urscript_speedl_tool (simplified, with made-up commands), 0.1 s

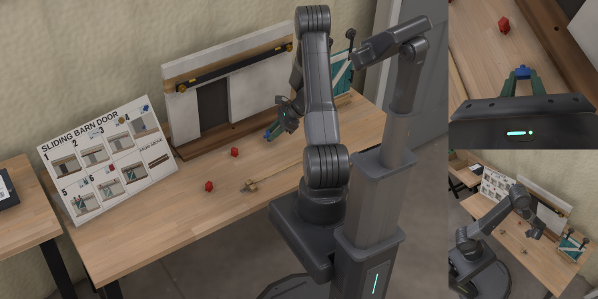R 114 1379 1589, -64 77 -1, -12 -9 99, 27. Base. Camera 1430, -3 67 74, 100 4 0

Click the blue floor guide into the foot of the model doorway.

speedl(in_tool([0.056, 0.046, 0.031, 0.09, -0.64, -1.05]), a=5)
rq_move(255)
set_base([0.000, 0.000, 0.00])
